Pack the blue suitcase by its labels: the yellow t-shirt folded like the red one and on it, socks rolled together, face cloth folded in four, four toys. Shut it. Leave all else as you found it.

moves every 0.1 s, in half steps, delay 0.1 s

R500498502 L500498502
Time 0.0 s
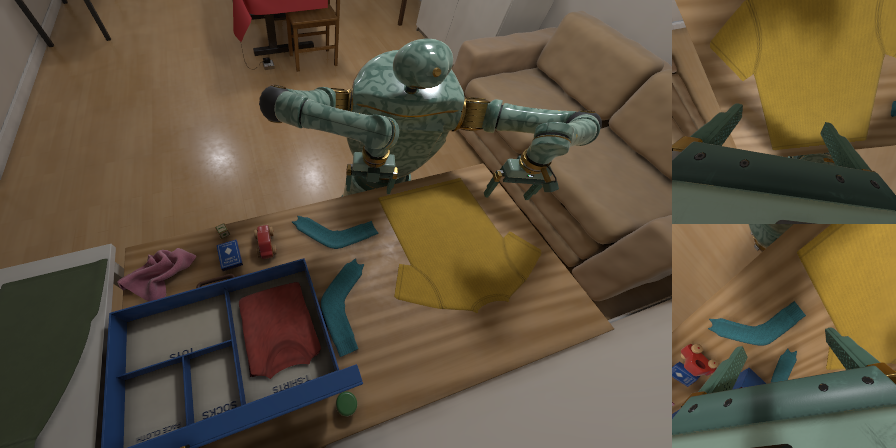C556 R533678401499600501600501493110e468628431 L636677395499600500400499507110e691645436

B499503500
B496509500
B492518501
R504498503 L504500503 B488528502
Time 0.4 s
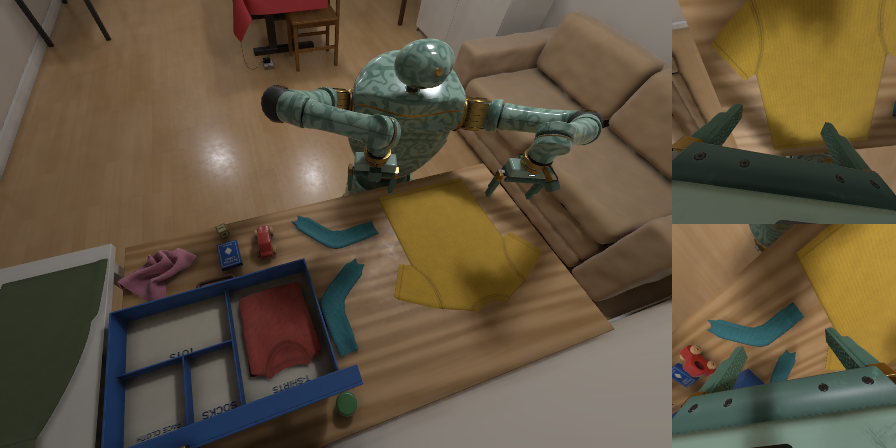C556 R535679402500600501600500493110e469628432 L639676396500600500400500507110e693645437

B485536502
B482541502
B480545502
B479548502
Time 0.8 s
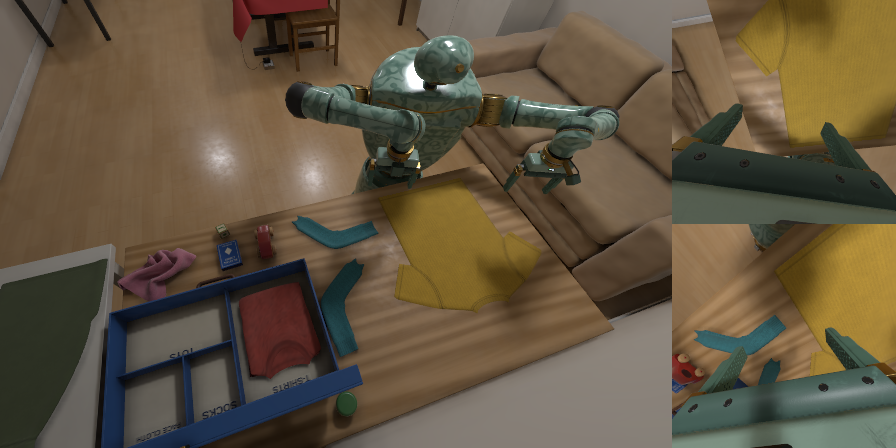C556 R552679407500600501600501494110e484628436 L656677402499600500400499507110e708645443

B479548502
B480546502
B482541502
B485535501
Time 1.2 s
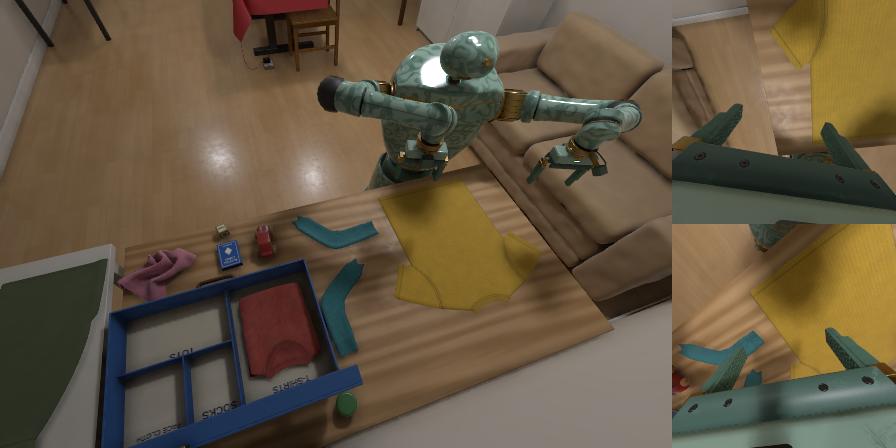C556 R573678415499600501600501495110e505628443 L677677410499600500400499506110e729645451

B488528501
R498500500 B492519501
B496509501
hold
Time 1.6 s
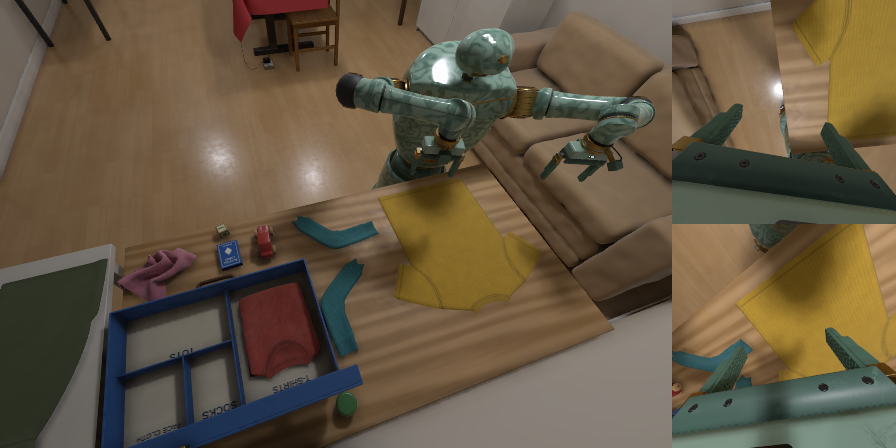C556 R584678419499600501600501495110e518628447 L688677414499600499400499506110e741645456

hold
hold
hold
R521500508498508502497 L498500489498504502497
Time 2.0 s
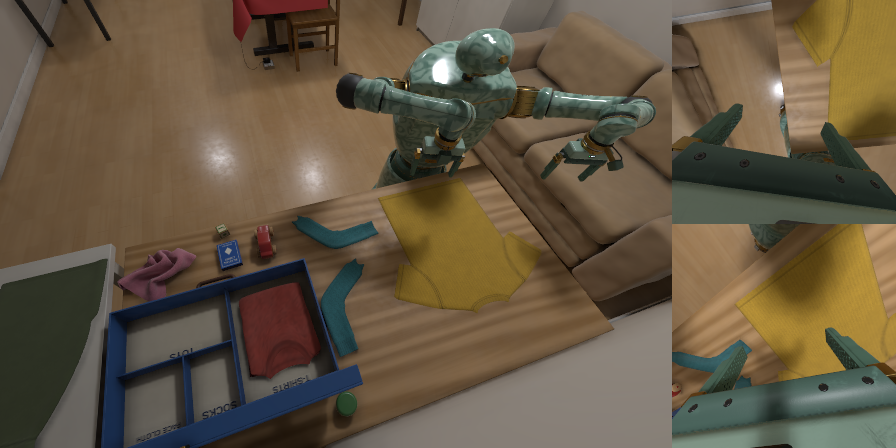C556 R584678419499600501600501495110e519628448 L688677414499600500400499506110e742645456

R542500516498516502491 L496500477497508504491
R565502524495522503500 L496504465497512506500
R578506530495528503494 L493508458495516507494
R583512533495534503500 L492512456493518507500
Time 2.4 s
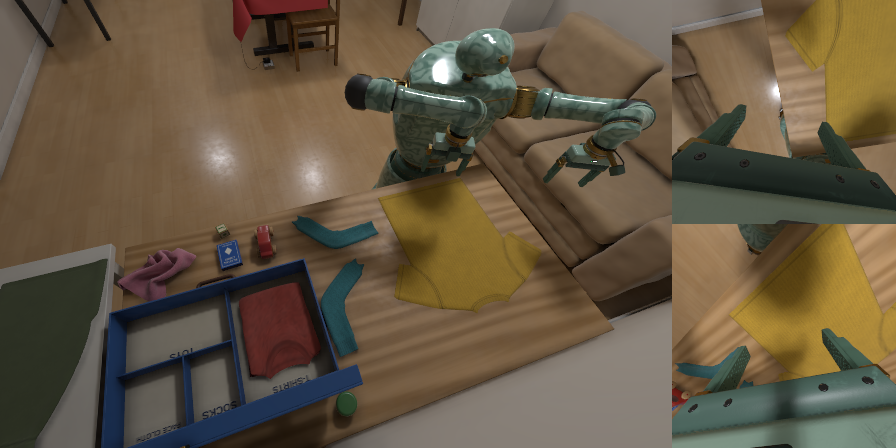C556 R594679422497600498598503482095e524627445 L687677408496600498401497512095e741646454

R583514535493534503493 L492516456492520509493
R577518534493534503500 L491520458494520509500
R573522534493534503494 L493522460494518509494
R567526533495534503500 L491526462493518507500
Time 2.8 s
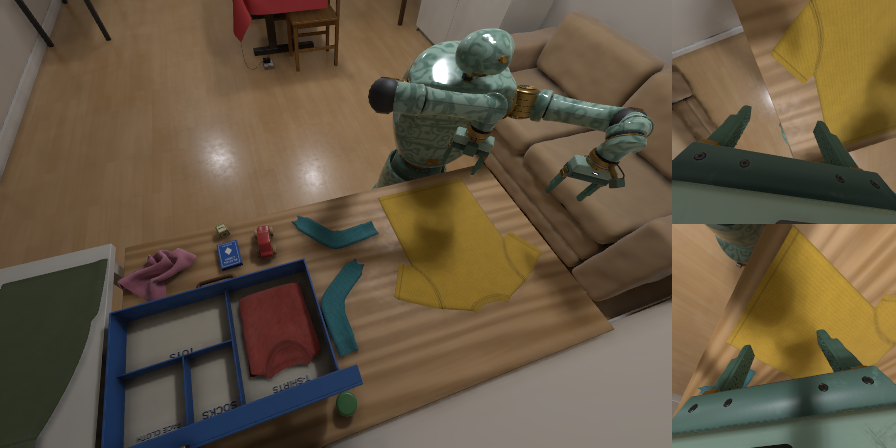C556 R610683429493600495591504458082e540625439 L685681399490599495404491527082e739651450

R563528532495534503494 L490530464492518509494
R557530531493534503500 L492534468492518509500
R552534528493532505494 L491536472492520509494
R548536529493532505500 L491538474493520507500
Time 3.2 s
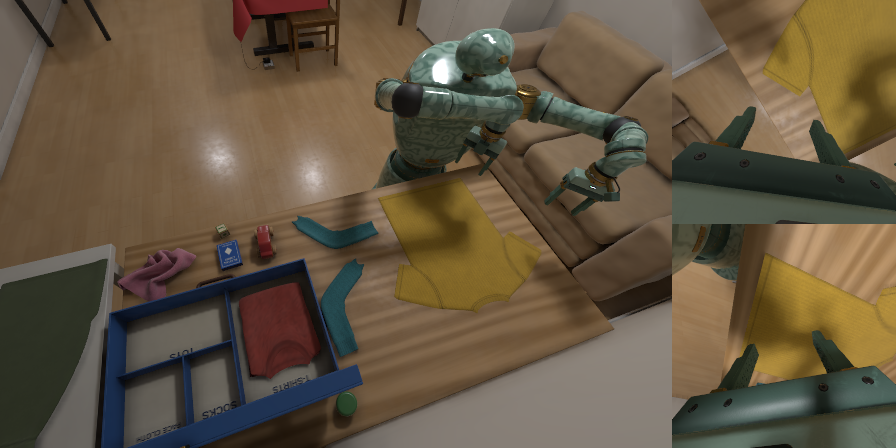C556 R622688435488599493579505439076e556626436 L684687392484598492408488538076e738657447

R544540528493534503493 L490542476493518507493
R538542527493534503500 L489544480492518509500
R532544526493534503494 L491546482494518509494
R528546525495534503500 L491548484494518509500
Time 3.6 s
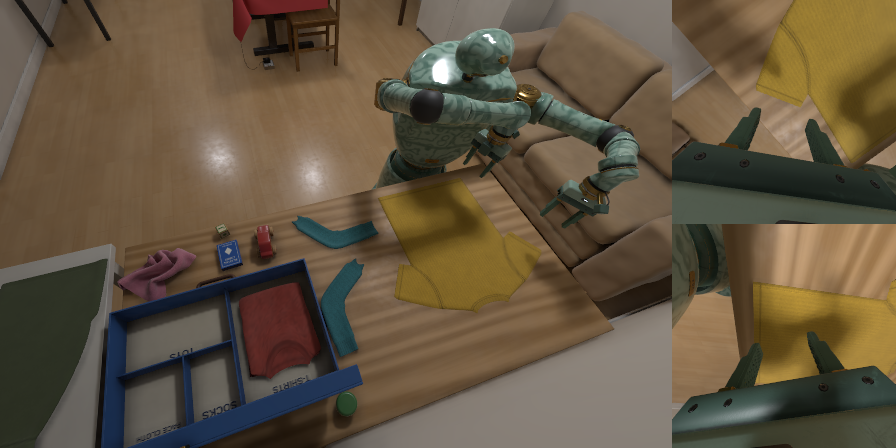C556 R632698441482598491559504419057e570630435 L682697386476597490416485553057e738664445

R524548523495534503494 L488550488492518509494
R518550522493534505500 L487552492492518509500
R515552521493532505492 L489554494495518507496
R511564520496522501500 L489566496497512506500
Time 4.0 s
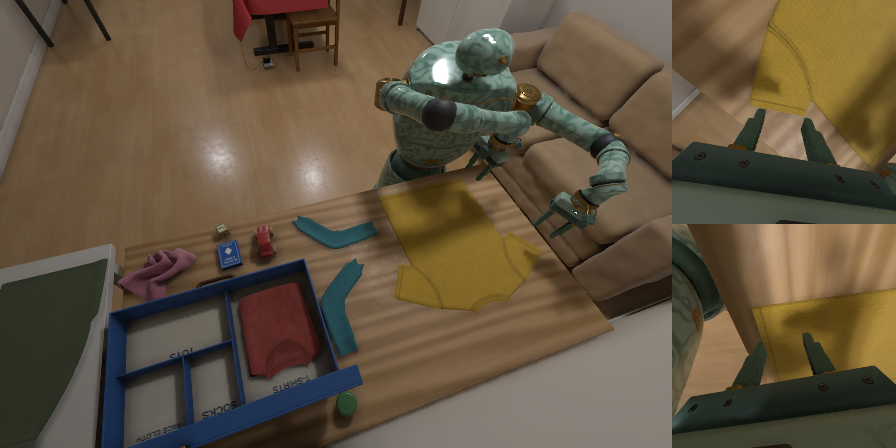C556 R636708446476597492537501407043e580636435 L679708383469595490425483564047e738672446

R505574519498510500497 L488574498498506502500
R501566518 L490564498
R500546512500500500500 L494544501
R499522506 L498522502
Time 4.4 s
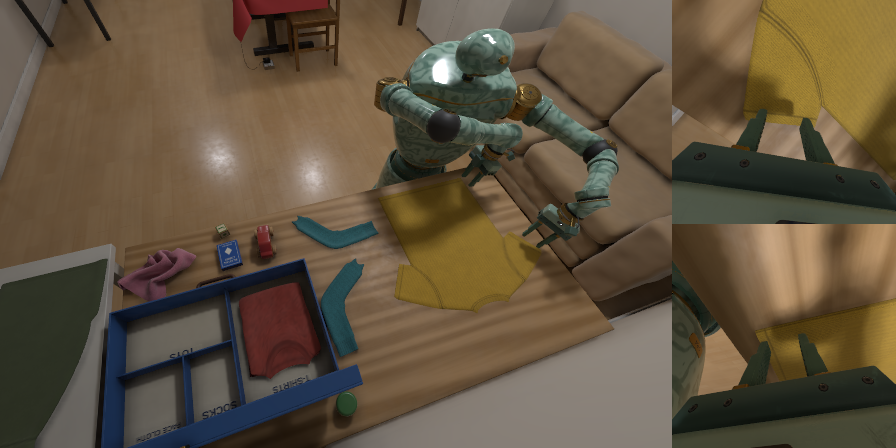C556 R637722449475597492530500404040e586645433 L677722382468594490428483568047e737679446

R500506502 L500506502500500502497
hold
L500500502500500500500
hold
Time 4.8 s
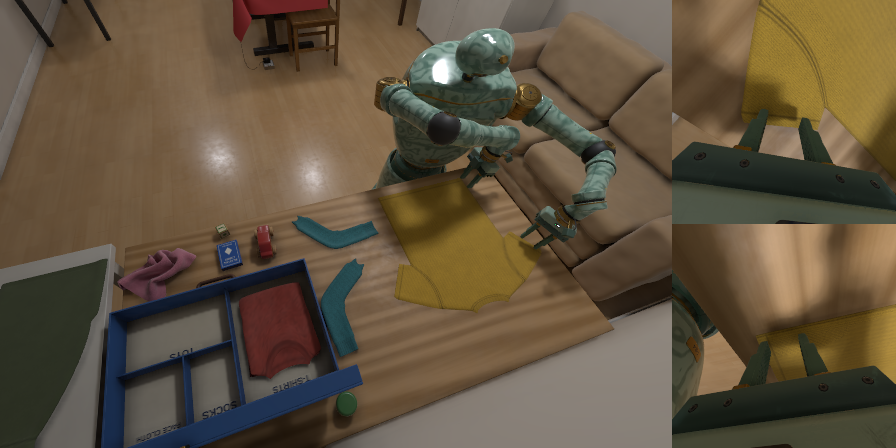C556 R637724450475597492530500404040e586646433 L677724382467594490429482568044e737680447

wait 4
L500496502
hold
hold
hold
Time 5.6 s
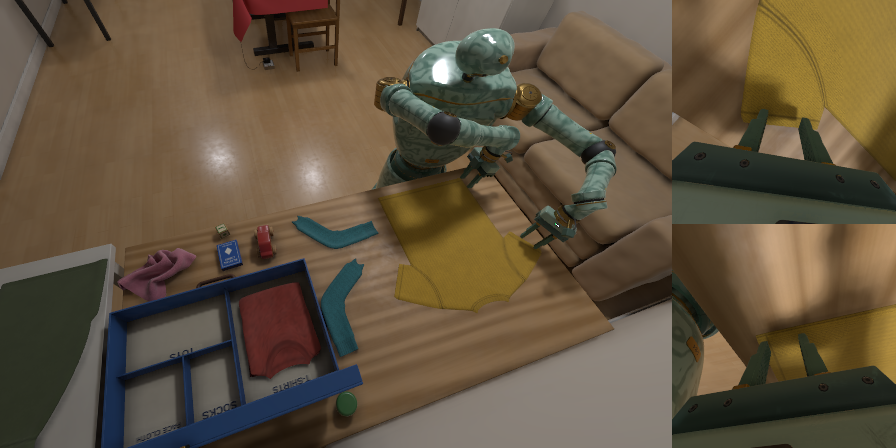C556 R637724450475597492530500405040e586646433 L677724382467594490428482568044e737680446

R497512504 L500512500
R495522505 L498522498
R495518505 L498518500
hold
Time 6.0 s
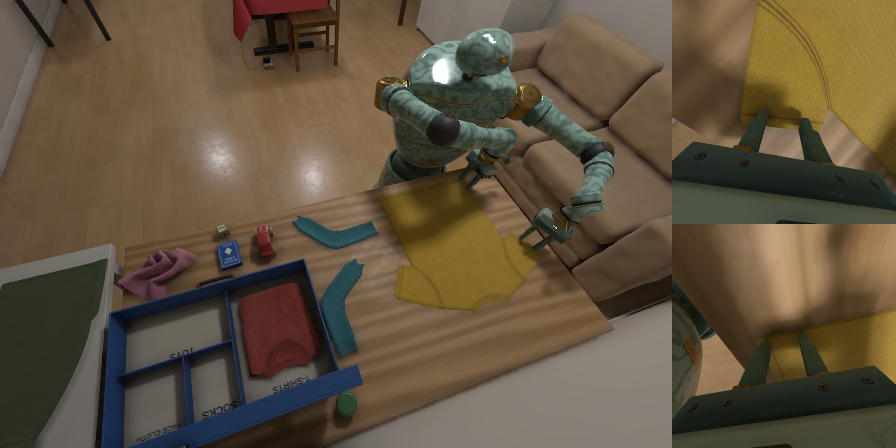C556 R637727450475597492530500404040e587648433 L677727382467594490428482568044e737682446

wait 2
R500500500
R500502500
R498504500 L500506502
R498504500
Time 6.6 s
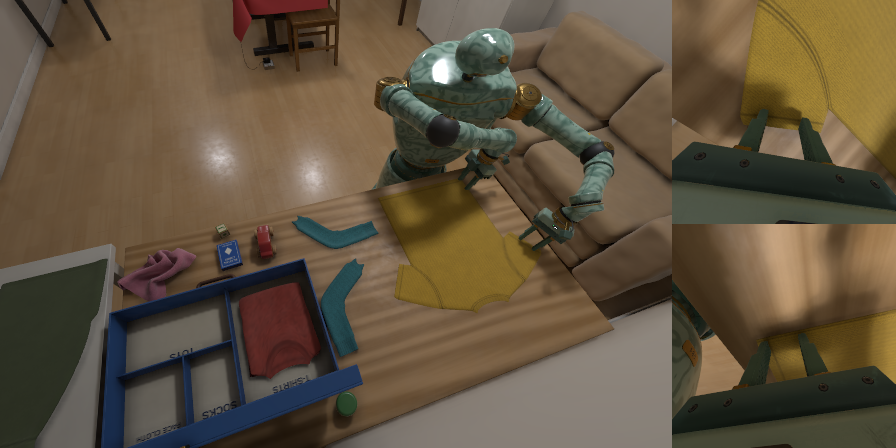C556 R636728450475597492530500405040e587649432 L677727382467594489428483568044e737682447

R498504500
R500504500 L500504502
R498504500
R498506500
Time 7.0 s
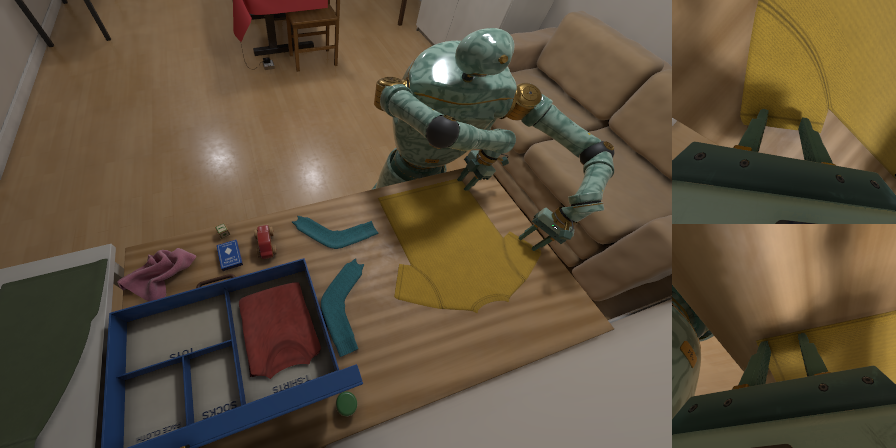C556 R636729450475597493530500405040e586649432 L677727382467594489428483568044e737682447

L500506502
R500504500
hold
hold
R498504500498500500494 L500506502502500500496
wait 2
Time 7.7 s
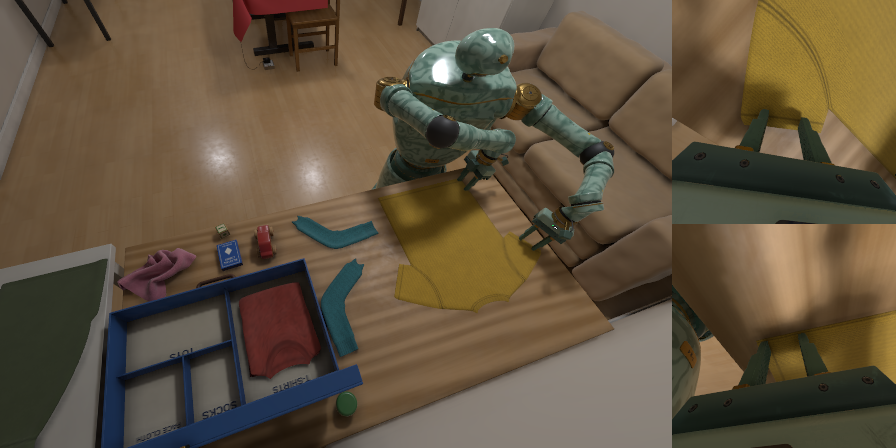C556 R636729450475597492530500404034e586649432 L677727382468594489428483568040e737682447

R500502498
R500504498500500500496 L498504502502500500494
hold
hold
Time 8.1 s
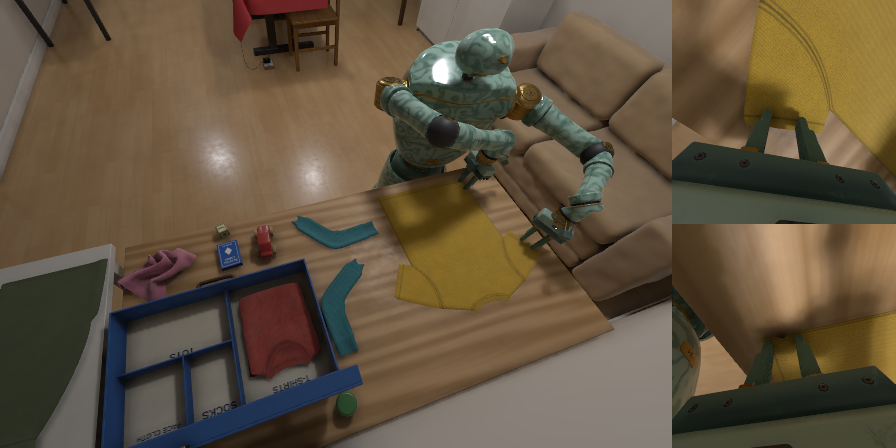C556 R636729450475597493530500404030e586649432 L677727382468594489428483568034e737682446

L500504500
R500504500498500500494 L500506500500500500495
hold
R500504500500500500500
hold
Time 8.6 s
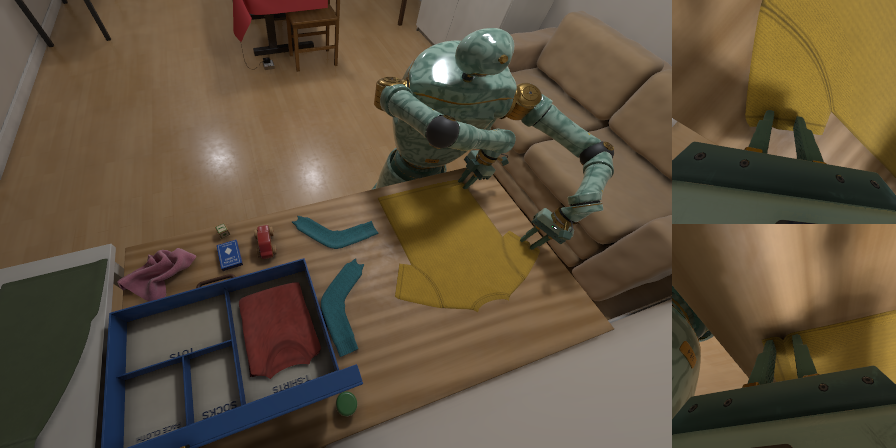C556 R636729450475597492530500404025e586649432 L677727382468594489428484568029e737682446

R500504500500500500496 L498504502502500502494
hold
L500504502
hold
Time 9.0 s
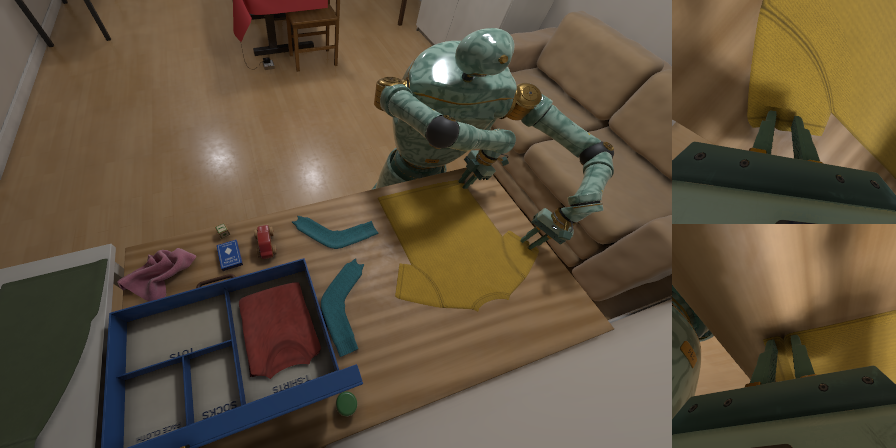C556 R636729450475597493530500404021e586649432 L677727382467594489428483568023e737682446

R500504500500500500495 L500506502502500500493
hold
hold
L498504502500500500500
R500504500498500500495 L498506502500500500495
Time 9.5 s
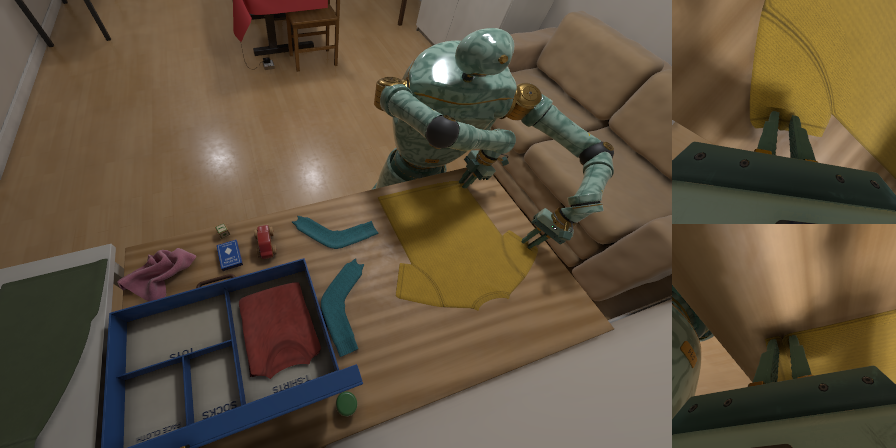C556 R636729450475597493529500404016e586649432 L677727382467594490428483568016e737682446

hold
L500504502
hold
R500504500500500500496 L500506500502500500497
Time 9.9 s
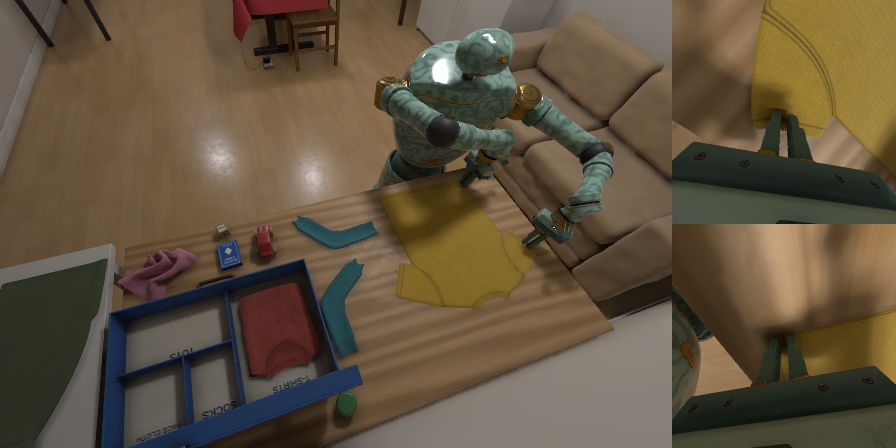C556 R636729450475597492529500404011e586649432 L677727382468594489428483568011e737682446

L500506500502500500497
L500504502
hold
R500504500500500500495 L500504500500500500495
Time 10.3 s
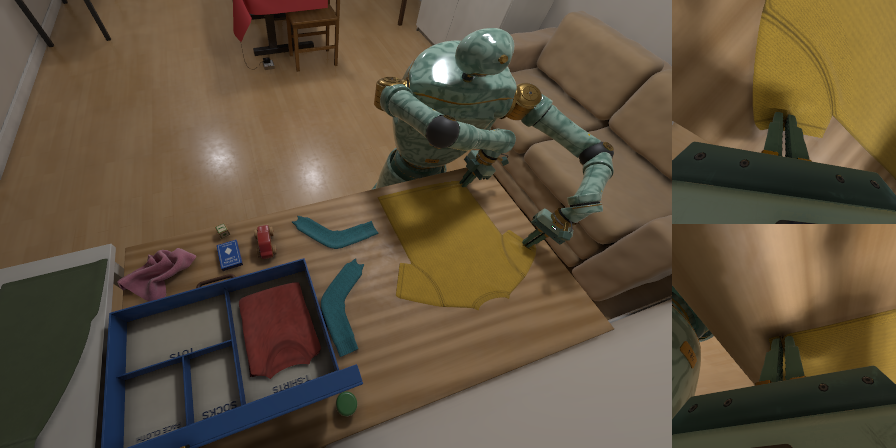C556 R636729450475597492529500404006e586649432 L677727382467594490428483567006e736682446

L500506500
hold
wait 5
R498498500501500494500 L498494500498504498500
R496492499504500491500 L496480499497508493500
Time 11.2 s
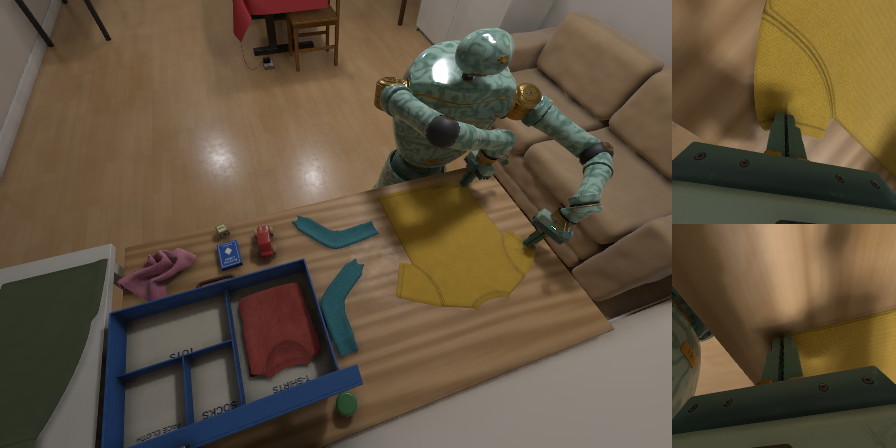C556 R636729450475597492529500404003e586649432 L677727382467594489428483567002e736682446

R494484499505500485500 L490464498496512491500
R494476499505500483500 L488454498494514489500
R492476499506500481500 L482454497492514486500
R488478498506500481500 L479456494494516487500
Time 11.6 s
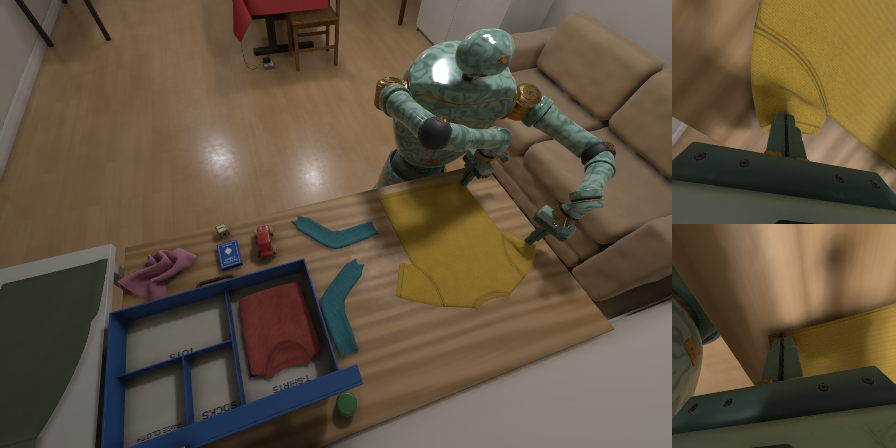C556 R635726450485599495530500405003e579649430 L675721381472595489433489573002e735679444

R486480498506500481500 L473458493494516489500
R484480497505500483500 L469462490494514489500
R482482497505500483500 L465468492494512489500
R481484494505500483500 L463470489494512489500
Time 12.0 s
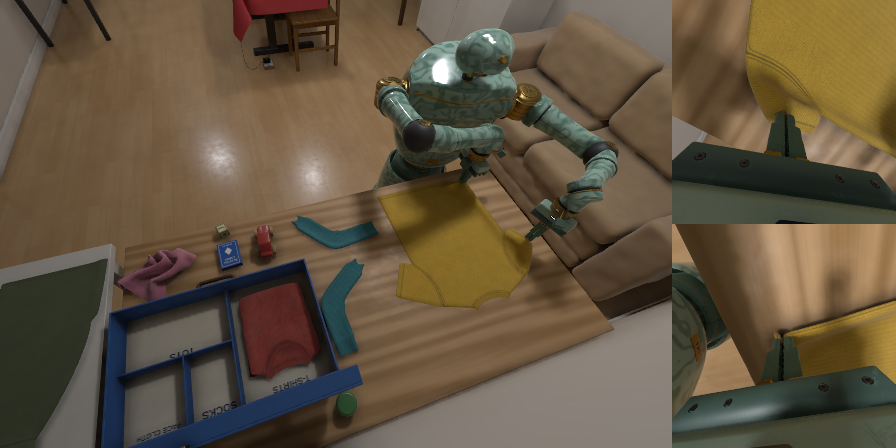C556 R633721449499600499530499404003e567649427 L670713380480597487441498580002e730674438

R481488494507500485500 L461472489494512489500
R479488494507500485500 L459474489496512489500
R479490494505500485500 L457480488496514489500
R477490494505500485500 L453482488496514489500
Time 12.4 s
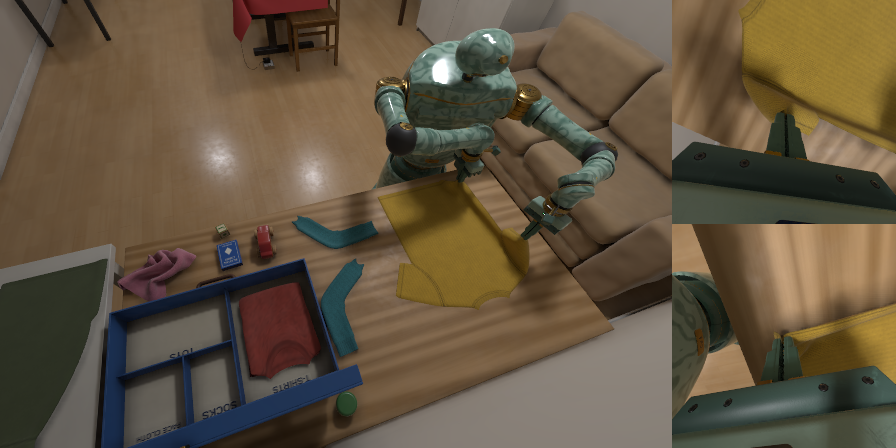C556 R629718448511599504530500405003e554652426 L662707377486598486448505585002e722670432

R477492494505500485500 L453486488496512489500
R477494494505500485500 L453488488496510489500
R476496496505500485500 L453492488496512489500
R476496496505500485500 L453494488496512489500
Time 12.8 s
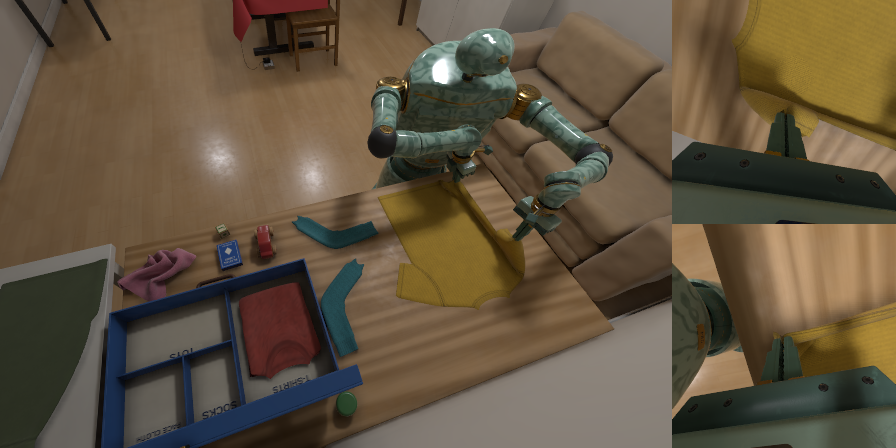C556 R624717446522597507530500405003e541656427 L652704374493599484457511589002e712667426

R476500496505500485500 L453498488496512489500
R477502494505500485500 L453500488496512491500
R477502494505500485500 L453504488496512491500
R477500494505500485500 L455506490496510489500
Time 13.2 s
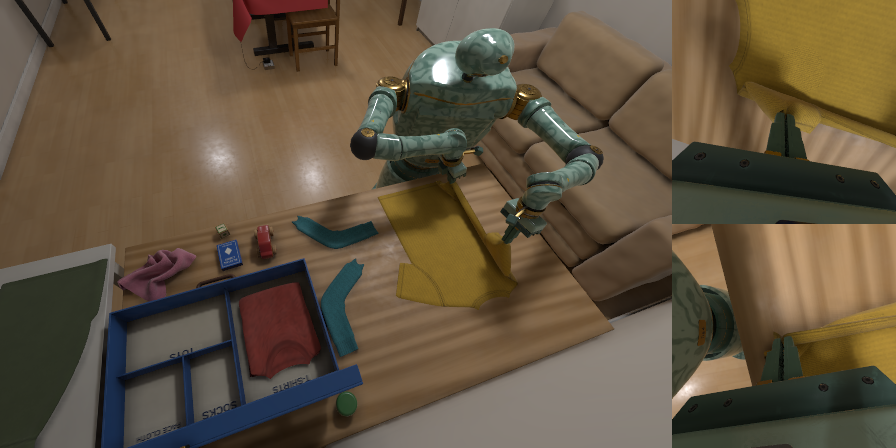C556 R619717445534594511530500405003e529661430 L642704371499598483466516593002e700665422

R477502494505500485500 L455510490496512487500
R477504494505500483500 L453512488498512489500
R479508494505500483500 L455516488498512489500
R479510494505500485500 L461518491498512489500
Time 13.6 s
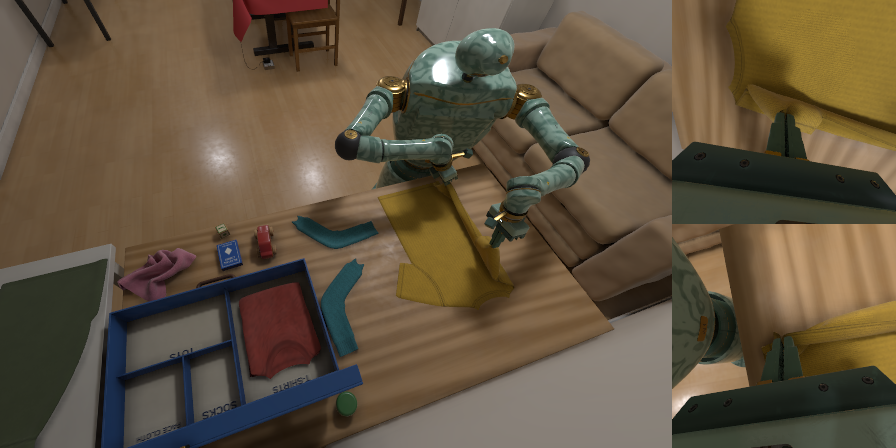C556 R614717443545588514530500405003e517667436 L632706368506598481475520595002e688665419

R484508497502500488500 L471516493497510491500
R490504498501500492500 L479512494497506493500
R496502501501500496500
hold
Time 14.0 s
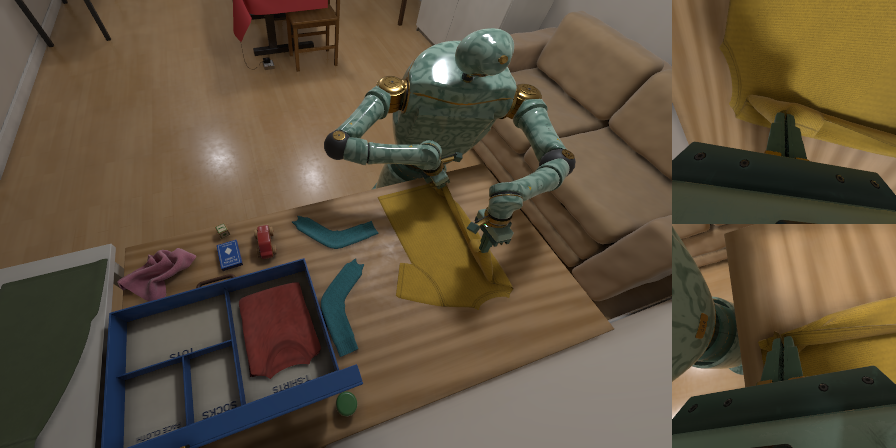C556 R611719442552584516530500405003e510672441 L626710366511597480483522596002e678666419

hold
L500500502
hold
hold
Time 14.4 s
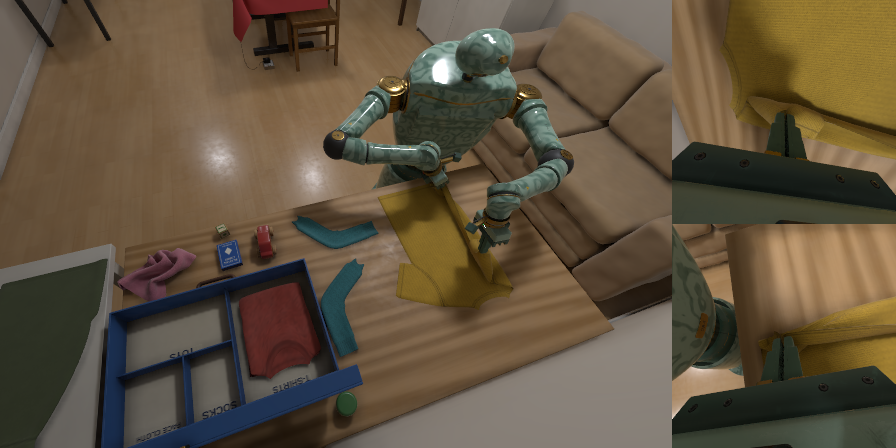C556 R611719442553583516530500405003e510672441 L625710366511597479483523596002e678667419

hold
R500498502
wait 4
R498500500501500494500 L496502499500502498500
R496502499504500491500 L490506498501506496500
R492506499504500487500 L482510497499508492500
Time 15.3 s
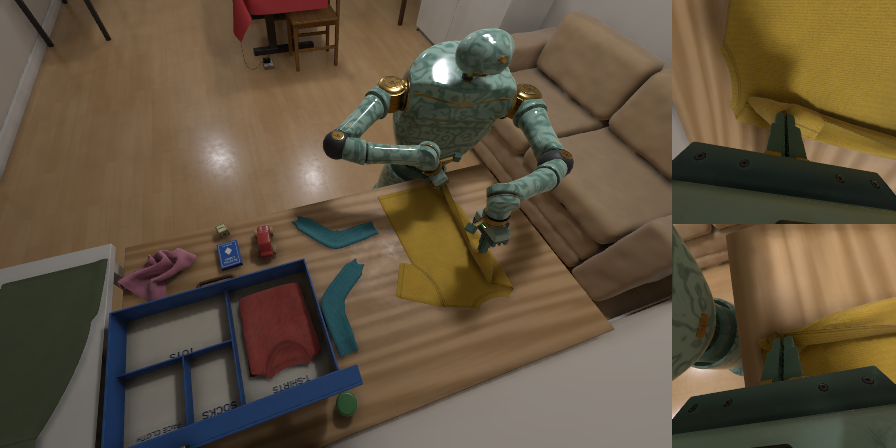C556 R611719442554582517530500405003e509673442 L625710366511597479484522596002e677667419

R490508498505502483500 L480514496497508491500
R490508500506502479500 L478518496497508491500
R492508501506500479500 L480520496500510490500
R492510499506500481500 L483520495500510490500
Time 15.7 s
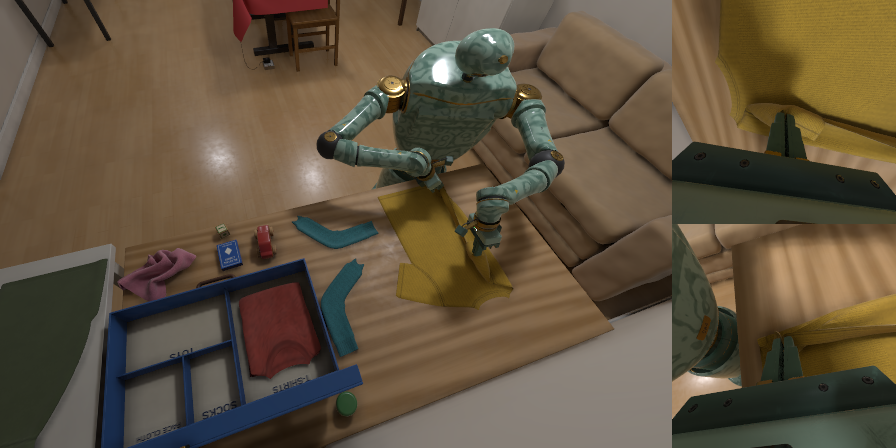C556 R609720442564574520529500404003e503678448 L621714365516596478491523597002e671668419

R492510499506500481500 L485520495499508492500
R492510499506500481500 L484522497499508492500
R492510501506500481500 L484524497499508492500
R492512501506500481500 L486526498499508494500
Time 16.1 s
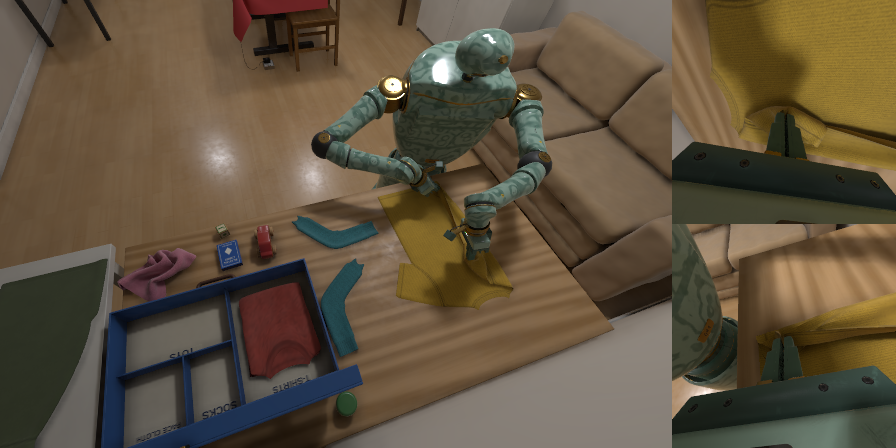C556 R607722441574563523529500404003e499684454 L618718364521595478499523597002e663670420

R494512501506500481500 L488526498499506494500
R496508499505500485500 L492522499499506494500
R496506499502500490500 L494516499499504496500
R498504500501500494500 L498508500
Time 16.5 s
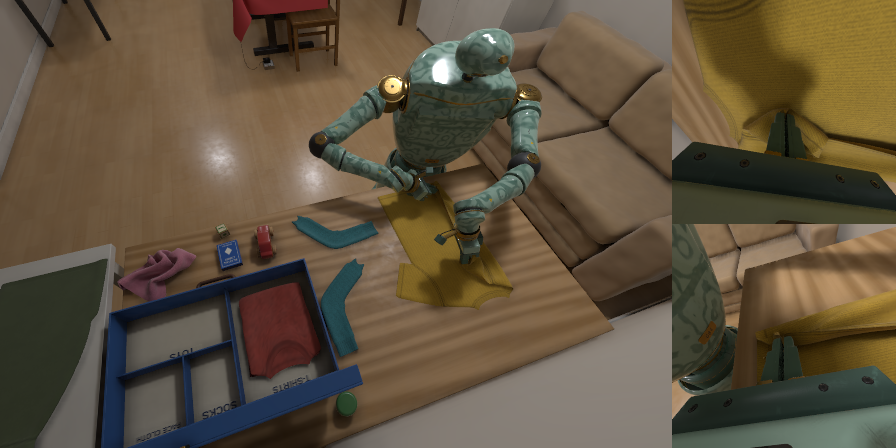C556 R606724441581553525529500404003e497689460 L615724363524594477504523597002e657673422

R500502502 L500502502
hold
hold
hold
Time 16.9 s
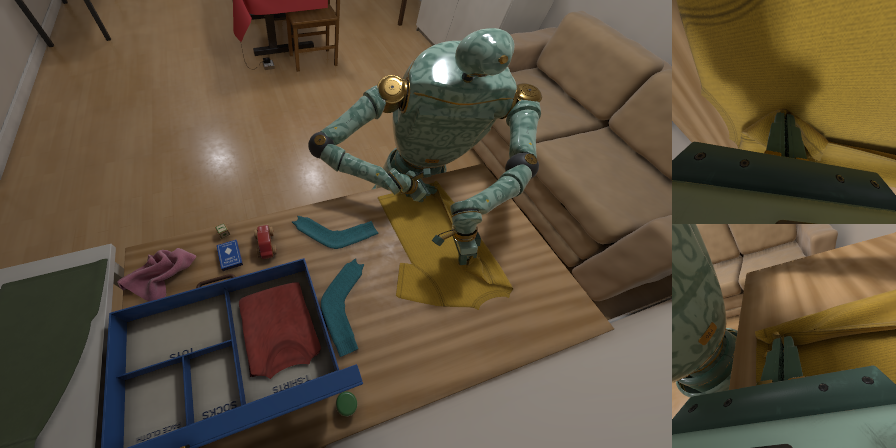C556 R606725441583549525529500404003e496690461 L615725363525594476505523597002e657674422

R504500503 L502498500
R509500504 L504498501
R513500506 L508498503
R515498507 L509498504
R513498506 L508498503
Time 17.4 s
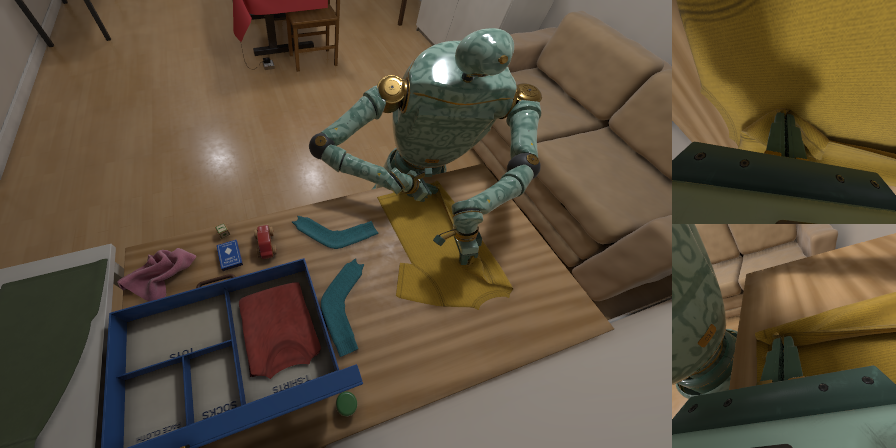C556 R607725441583549526529500404003e497691460 L616725363525594476505524597002e658674422

R509500504 L506498503
R506500503
hold
hold
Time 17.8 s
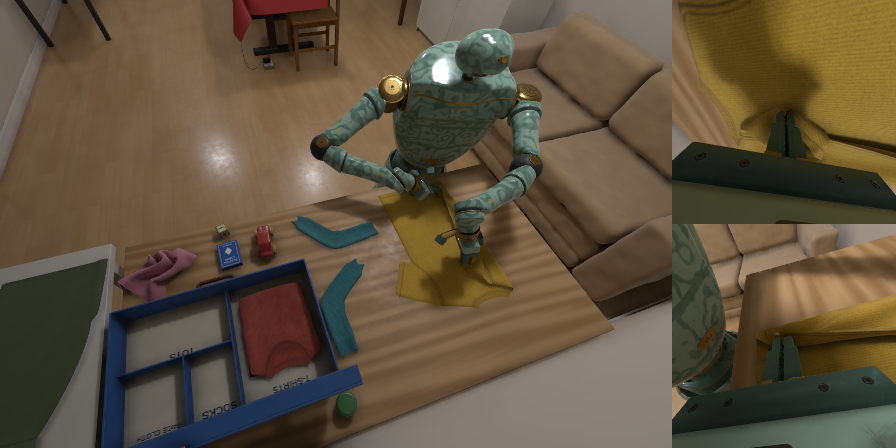C556 R609725442583549526529500404003e498691459 L617725364525594476505523597002e660674421

hold
R502500500500500500510 L500498500500500500510
R502500500500500500518 L500498500500500500519
hold
R500498502500500500514 L500498502500500500514
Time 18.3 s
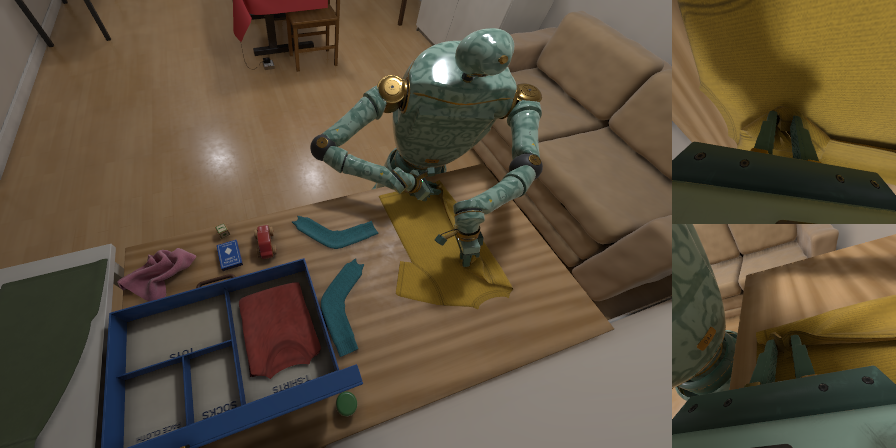C556 R609725442583549526529500404021e498691458 L617725363525594476505523597021e660674421

hold
R498498500500500500508 L500496502500500500508
R486494498 L494482501
R471488493 L486466501
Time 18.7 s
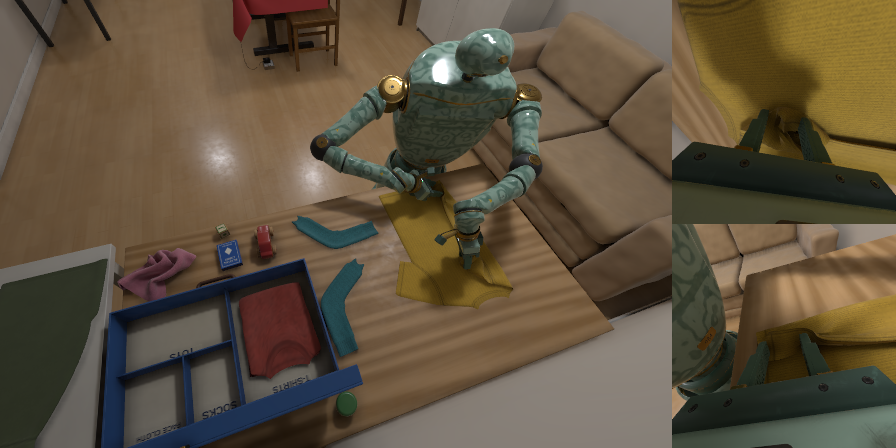C556 R609725442583549526529500404043e498691459 L616725364525594476505523597043e660674421

R455478488497500506500 L483454505500496502500
R448472484496500511500 L486450510503488507500
R448468483494500519500 L492448513504478511500
R452466483494500523500 L495452515506472513503
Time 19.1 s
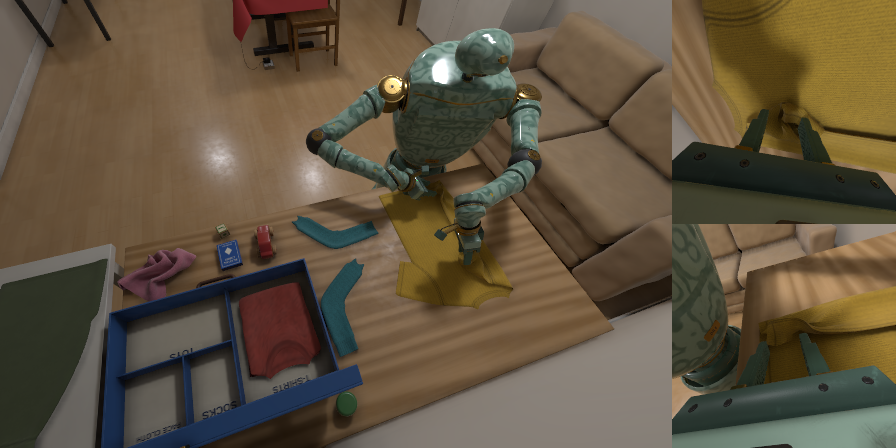C556 R601721439581553525529500404043e494686462 L613716364524594478501523597043e656669422

R455466482493500527500 L497456518508470514500
R457464480493500529500 L497458518508470514500
R459462478493498529500 L498460520507470516500
R461460479493498527500 L500464522507470516500
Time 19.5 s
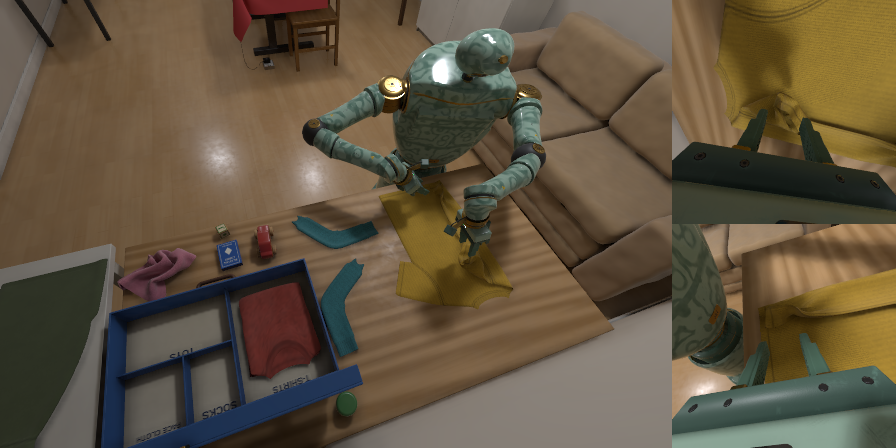C556 R591714435570568521529500404043e491677463 L612707368518597487478517596046e656663422

R465458477493500527500 L502468525507470516500
R466458476491500529500e512450480 L503472529508470514500
R470456474491500529500e514448478 L507476530508468514500
R476456475493500527500 L507482530507470516500
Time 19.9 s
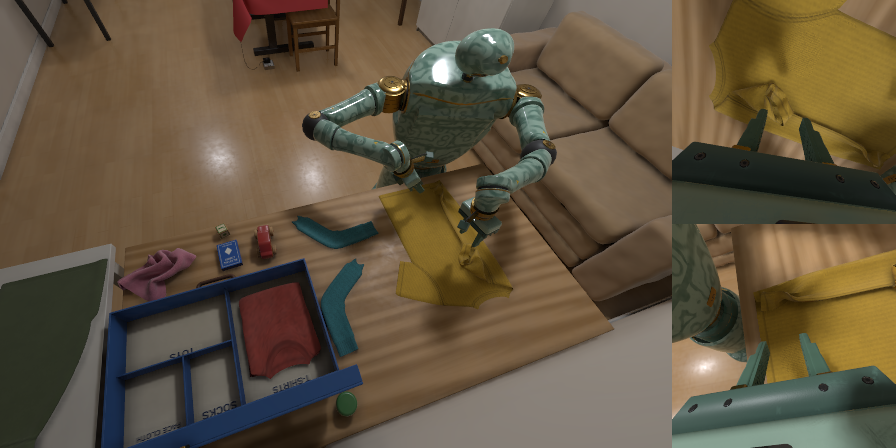C556 R583705430555582517529500404043e492668460 L612700373509599495456509589046e662659421

R483462481494500521500 L506486525506476513500
R490472486495500515500 L505494519504484509500
R495486493498500510500 L502498513
R498496498 L501500504502498500500
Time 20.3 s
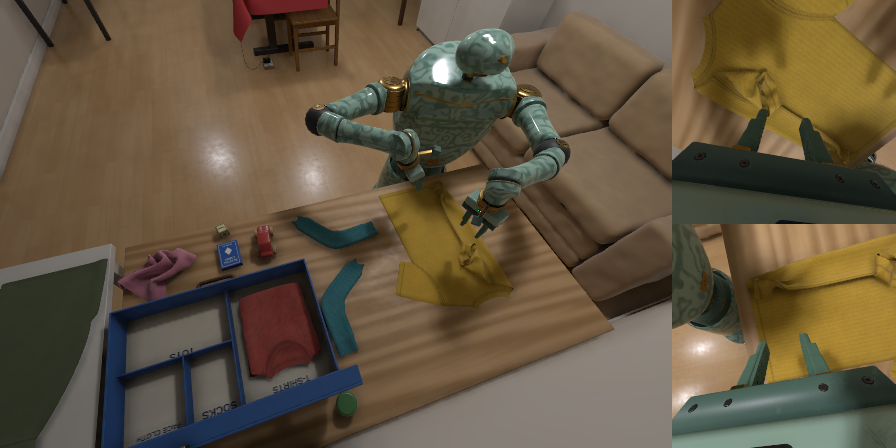C556 R579698425542590512529500404043e495660456 L613697378501600499440501580046e670658420

L502498502
hold
hold
R511498506497500504500 L502500498500492500500
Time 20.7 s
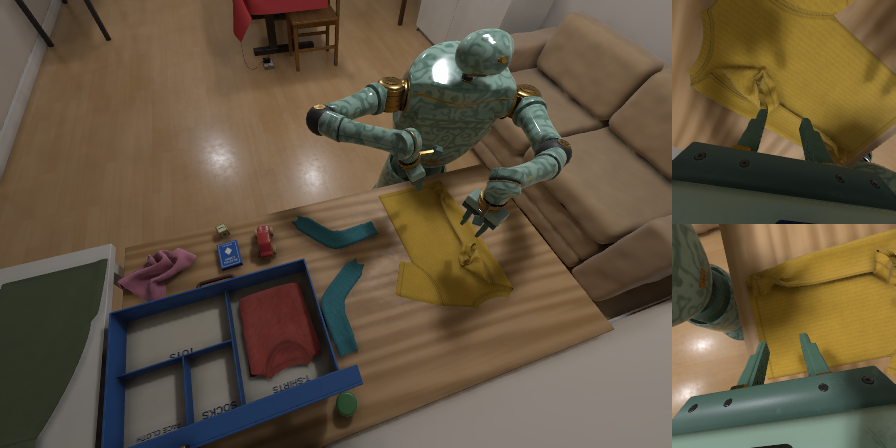C556 R578697425540591513529500404043e496659456 L613697378500600500440500580046e671657419

R524500513497500508500 L507500497500484500497
R536500517496498511500 L511500498500474500500
R543502520495500515497 L513502498498468502500
R547504523495500517500 L513506496498466502500
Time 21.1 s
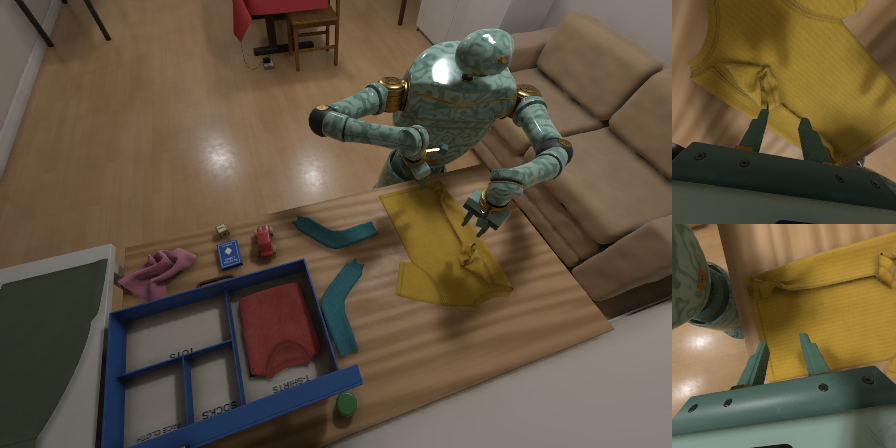C556 R582697426536593511529500404043e499657452 L614697378501600501434500575043e671657419

R544504524495500517500 L513506496500466500497
R543506522495500517500 L513508496500464500500
R541508522495500517497 L513510496500464500500
R541510522495500517500 L513512496500464500500
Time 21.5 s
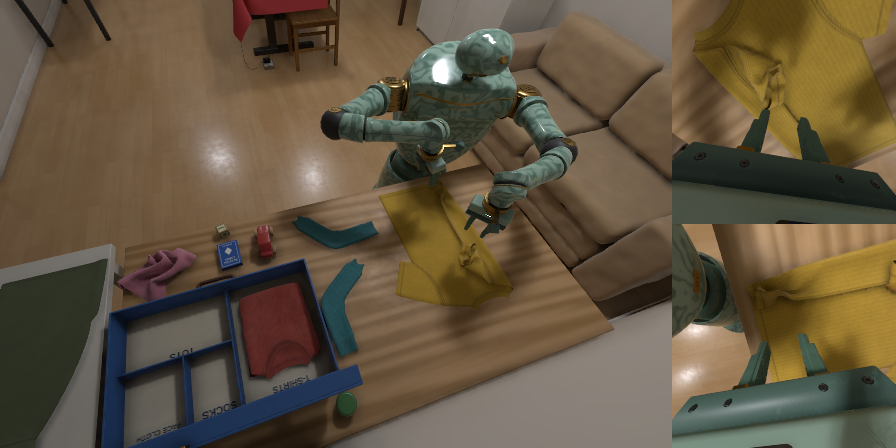C556 R592699431522597507529500404040e509653443 L617699377500600500415500553040e674656419

R541512522495500517500 L513514496500466500500
R539514521495498515500 L513516496498466500500
R539516521495498515496 L513518496500464500496
R537518521495500517500 L511520498500464500500
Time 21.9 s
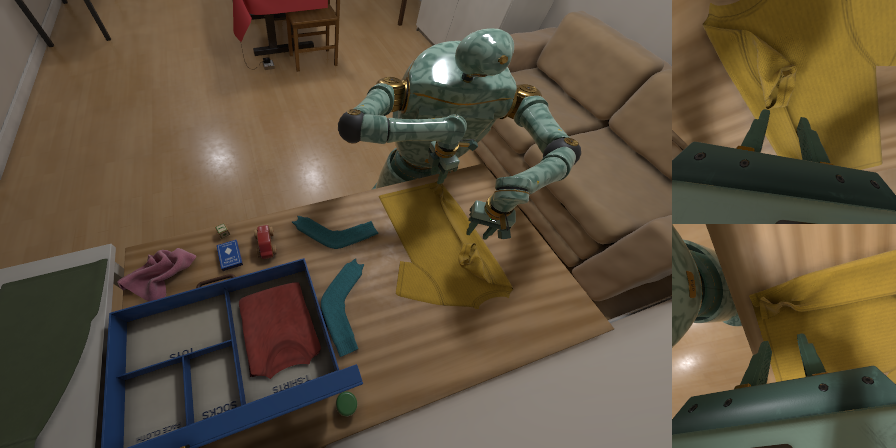C556 R600702436510599503530500405037e522649436 L620702376500600500404500529040e677656419

R535520519493500517500 L511522498500466502500
R533520518493500517500 L513522496498466502500
R533522518495500517496 L513524494498466500497
R533524520495500517500 L511524496500466500500
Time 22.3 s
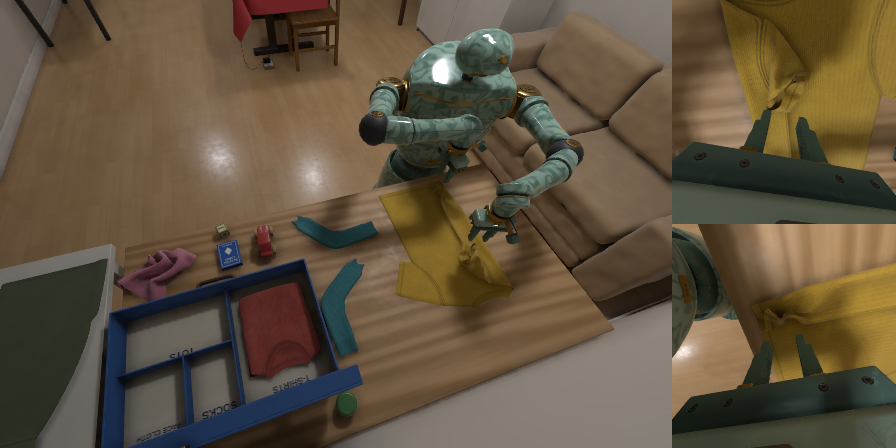C556 R606706439498600499530499405033e538646430 L622707375500600500400500506036e680657419

R531526520495500517500 L511526496500466500500
R531530520495500515500 L513530496500468500500
R531536518496500513500 L513536496500470500500
R529552518 L511548496500482500500
